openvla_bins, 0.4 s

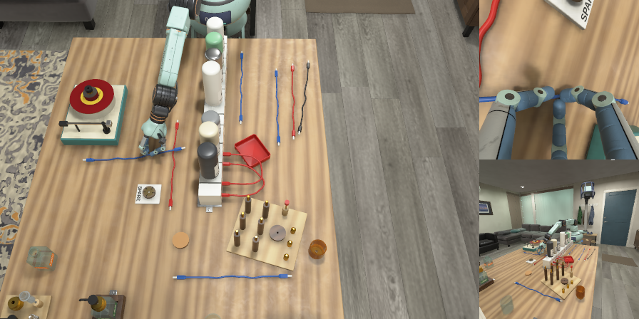R -356 -28 1680, -34 80 49, -94 -31 -15, 8, tips 0 -16 143, 8 5 141, -9 5 141. Base. Camera 1469, 0 -50 -87

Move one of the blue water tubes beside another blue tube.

128 129 129 128 128 128 50 128 128 128 128 128 129 129 128 129 128 128 128
